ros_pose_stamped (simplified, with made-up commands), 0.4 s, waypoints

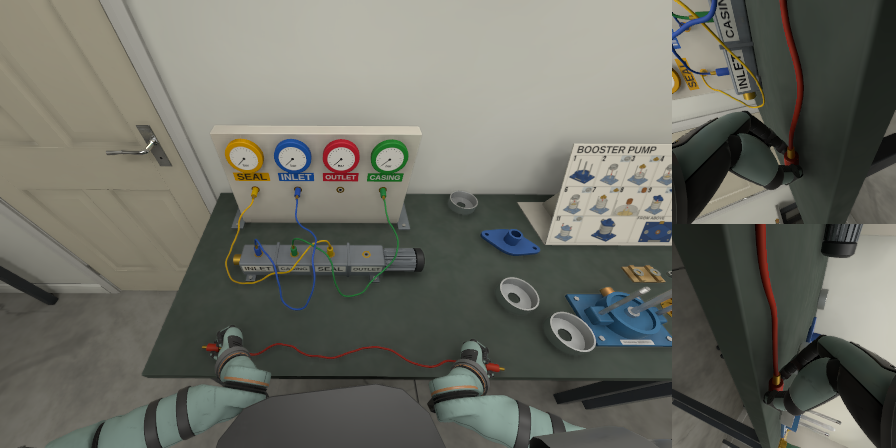R 200 -364 11, -17 -75 -64, 97 -23 0, 7, tips 13 23 105, 13 48 106, 6 37 55. L 301 246 11, 11 76 -65, -99 14 0, 5, tips 13 -26 104, 13 -50 105, 6 -37 54. Base. Head -6 47. Camera 87 -9 658, 65 -7 -75, -10 -99 0
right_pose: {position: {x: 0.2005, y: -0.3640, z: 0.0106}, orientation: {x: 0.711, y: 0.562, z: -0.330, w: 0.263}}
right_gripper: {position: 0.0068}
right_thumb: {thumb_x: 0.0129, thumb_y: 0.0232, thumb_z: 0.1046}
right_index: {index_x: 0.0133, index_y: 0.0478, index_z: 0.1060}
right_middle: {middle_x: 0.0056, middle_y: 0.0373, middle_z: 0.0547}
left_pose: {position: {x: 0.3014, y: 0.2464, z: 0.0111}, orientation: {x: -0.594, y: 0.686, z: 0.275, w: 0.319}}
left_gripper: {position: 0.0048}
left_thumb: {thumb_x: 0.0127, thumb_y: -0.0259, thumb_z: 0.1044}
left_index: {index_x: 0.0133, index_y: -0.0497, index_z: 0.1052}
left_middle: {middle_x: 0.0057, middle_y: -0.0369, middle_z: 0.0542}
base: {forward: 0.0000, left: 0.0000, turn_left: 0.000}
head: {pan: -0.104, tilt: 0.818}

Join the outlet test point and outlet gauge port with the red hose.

right_pose: {position: {x: 0.2088, y: -0.3609, z: 0.0328}, orientation: {x: 0.711, y: 0.565, z: -0.330, w: 0.257}}
right_gripper: {position: 0.0000}
right_thumb: {thumb_x: 0.0137, thumb_y: 0.0299, thumb_z: 0.1032}
right_index: {index_x: 0.0142, index_y: 0.0406, index_z: 0.1037}
right_middle: {middle_x: 0.0056, middle_y: 0.0369, middle_z: 0.0549}
left_pose: {position: {x: 0.3054, y: 0.2403, z: 0.0380}, orientation: {x: -0.594, y: 0.686, z: 0.275, w: 0.319}}
left_gripper: {position: 0.0000}
left_thumb: {thumb_x: 0.0138, thumb_y: -0.0395, thumb_z: 0.1003}
left_index: {index_x: 0.0155, index_y: -0.0369, index_z: 0.1003}
left_middle: {middle_x: 0.0056, middle_y: -0.0374, middle_z: 0.0531}
base: {forward: 0.0004, left: -0.0003, turn_left: 0.001}
